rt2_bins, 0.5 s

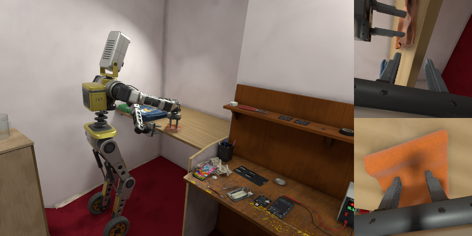R 550 -115 841, 0 0 -100, 56 -83 0, 44. L 414 -89 831, 96 11 -26, -26 -3 -97, 44. Base. Camera -532 -1419 1492, 62 72 -32, 77 -63 6

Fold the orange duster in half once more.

0 121 132 127 128 127 75 152 128 128 128 128 128 128 152 128 128 128
